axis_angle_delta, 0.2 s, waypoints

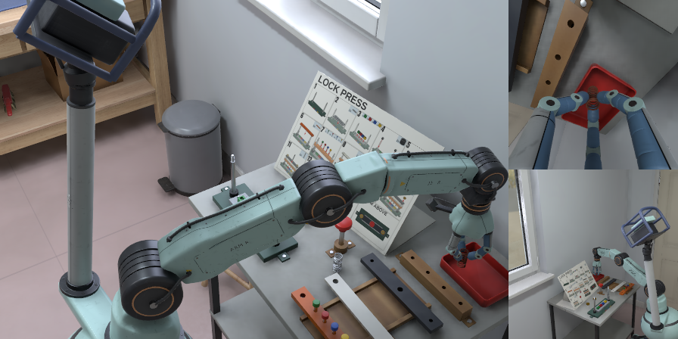R 620 -266 876, 5 -2 -100, 100 -8 5, 15, tips 0 -16 146, 13 7 146, -13 8 146. Base. Camera -353 -783 1990, 45 61 -65, 81 -59 0

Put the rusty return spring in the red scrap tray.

position: 0.0 0.0 -2.0; gripper: 0.1; thumb: 0.0 0.8 -0.4; index: -1.0 -0.7 -0.5; middle: 1.0 -0.7 -0.5
